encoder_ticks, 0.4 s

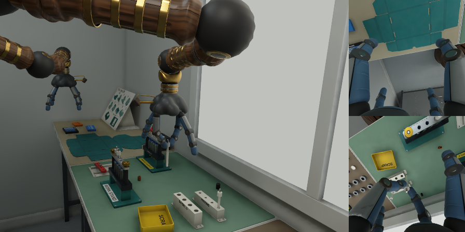R joints 71 82 -103 117 76 -82 62, 572 -369 231, 1 0 -100, 97 -24 1, 9, tips 0 -15 177, 123 0 174, 0 14 178, -119 0 175. L joints -12 65 63 63 -55 -100 47, 823 446 240, 0 0 -100, 0 -100 0, 195, tips 0 110 179, 110 0 179, 0 -110 179, -110 0 179. Torso joints 535. Camera -233 -817 520, 87 46 -20, 47 -88 4
2854,2981,875,3384,2914,1116,2756,9,0,-15,177,123,0,174,0,14,178,-119,0,175,1917,2784,2768,2768,1422,914,2588,195,0,110,179,110,0,179,0,-110,179,-110,0,179,535

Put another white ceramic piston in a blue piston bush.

2758,2968,888,3451,2906,1082,2913,0,0,8,163,116,0,177,0,-18,154,-116,0,177,1916,2784,2768,2768,1422,914,2588,195,0,110,179,110,0,179,0,-110,179,-110,0,179,535
